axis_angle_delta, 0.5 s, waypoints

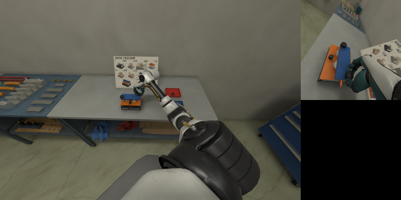R 543 -392 112, 0 0 -100, 92 39 0, 20, tips 15 30 123, 24 64 125, 6 65 124, -10 40 61, -21 39 55. Base. Head -43 47. Camera 52 -59 675, 50 -46 -73, -68 -74 0

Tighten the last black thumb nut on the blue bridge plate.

position: 0.0 0.1 0.0; rotation: -0.01 0.01 -1.00 31.2; gripper: 0.5; thumb: 0.3 3.0 -1.3; index: -0.3 -1.5 -0.5; middle: 0.0 -1.6 -0.7; ring: 0.0 0.1 -0.4; little: 0.0 0.0 -0.3
base: 0.0 0.0 0.0
